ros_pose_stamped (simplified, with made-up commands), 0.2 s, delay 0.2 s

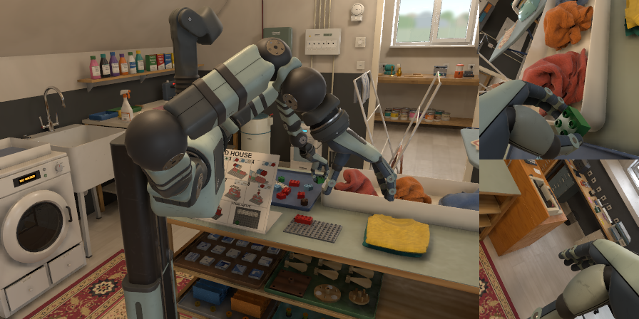R 435 -356 442, 0 0 -100, 100 0 0, 81, tips 13 -10 103, 18 89 104, 3 90 105, -11 90 102. L 455 504 134, 0 -1 -100, -88 -47 1, 26, tips 13 -18 104, 20 -57 105, 5 -57 105, -9 -36 47. Base. Camera 311 -975 701, -12 94 -31, 99 12 -2
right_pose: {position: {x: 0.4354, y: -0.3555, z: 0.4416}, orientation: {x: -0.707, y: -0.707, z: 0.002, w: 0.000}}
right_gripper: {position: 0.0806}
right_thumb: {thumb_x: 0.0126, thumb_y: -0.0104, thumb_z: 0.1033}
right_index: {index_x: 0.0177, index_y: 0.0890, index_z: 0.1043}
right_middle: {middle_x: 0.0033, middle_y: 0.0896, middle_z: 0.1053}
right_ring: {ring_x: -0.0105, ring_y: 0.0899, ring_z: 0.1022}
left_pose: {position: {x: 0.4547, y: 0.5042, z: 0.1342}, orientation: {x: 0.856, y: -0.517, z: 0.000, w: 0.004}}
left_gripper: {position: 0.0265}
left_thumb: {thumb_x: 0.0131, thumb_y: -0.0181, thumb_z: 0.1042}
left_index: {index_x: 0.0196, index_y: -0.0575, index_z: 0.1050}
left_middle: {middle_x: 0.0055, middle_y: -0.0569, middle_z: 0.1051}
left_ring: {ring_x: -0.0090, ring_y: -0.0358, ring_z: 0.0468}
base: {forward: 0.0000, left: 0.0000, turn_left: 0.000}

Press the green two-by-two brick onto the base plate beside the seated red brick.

right_pose: {position: {x: 0.4352, y: -0.3566, z: 0.4414}, orientation: {x: -0.707, y: -0.707, z: 0.001, w: 0.001}}
left_pose: {position: {x: 0.4617, y: 0.4130, z: 0.1278}, orientation: {x: 0.924, y: -0.383, z: 0.001, w: 0.002}}
left_gripper: {position: 0.0117}
left_thumb: {thumb_x: 0.0139, thumb_y: -0.0364, thumb_z: 0.0994}
left_index: {index_x: 0.0189, index_y: -0.0503, index_z: 0.1033}
left_middle: {middle_x: 0.0047, middle_y: -0.0478, middle_z: 0.1020}
left_ring: {ring_x: -0.0091, ring_y: -0.0358, ring_z: 0.0467}
base: {forward: -0.0001, left: 0.0000, turn_left: 0.000}
